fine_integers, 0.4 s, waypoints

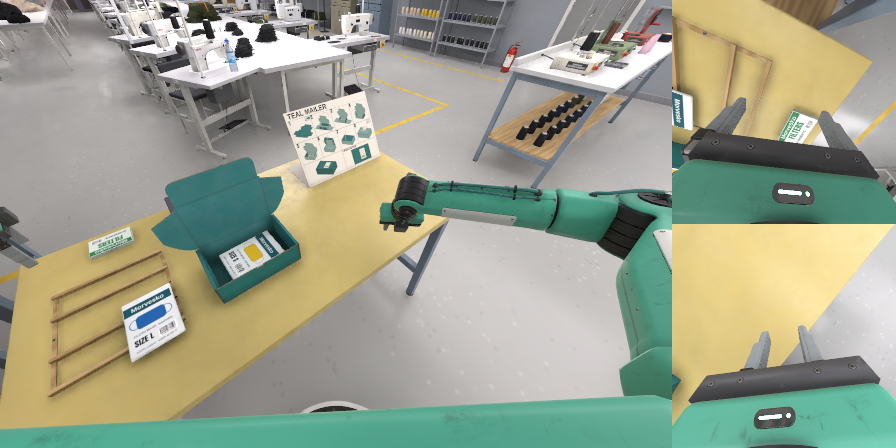R 638 -204 96, 38 -5 -92, -14 -99 0, 42. L 546 778 150, 0 -1 -100, 67 74 -1, 108. Base. Camera 134 -1 647, 69 -3 -72, -4 -100 0
63808,-20374,9614,30486,-2161,6127,4170,54602,77786,14950,-11315,-29297,147,10821,0,0,0

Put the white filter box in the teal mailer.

63838,-20346,9592,30477,-2161,6120,4170,54619,77819,14912,-11346,-29289,150,10821,-1193,6988,-1681
